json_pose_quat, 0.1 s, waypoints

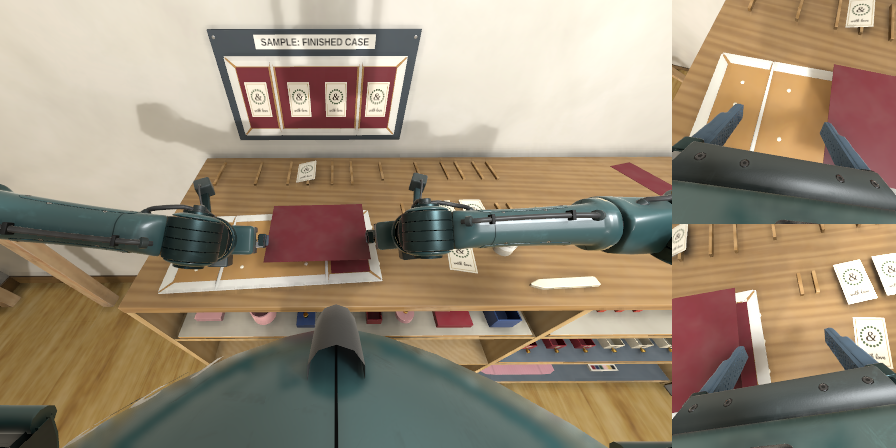R 452 -132 71, 62 -5 -78, 4 -99 10, 108. L 432 209 78, 61 14 -78, 7 -99 -12, 108. Base. Head 0 48. Camera 108 0 486, 67 0 -74, 0 -100 0
{"right": {"position": [0.452, -0.132, 0.071], "rotation": [0.042, 0.943, 0.038, 0.328], "gripper": 0.108}, "left": {"position": [0.432, 0.209, 0.078], "rotation": [0.071, -0.942, -0.014, -0.327], "gripper": 0.108}, "base": [0.000, 0.000, 0.000], "head": [0.001, 0.837]}

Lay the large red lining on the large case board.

{"right": {"position": [0.451, -0.128, 0.072], "rotation": [0.035, 0.943, 0.040, 0.328], "gripper": 0.110}, "left": {"position": [0.433, 0.204, 0.078], "rotation": [0.063, -0.942, -0.010, -0.330], "gripper": 0.110}, "base": [0.000, 0.015, 0.000], "head": [-0.001, 0.837]}
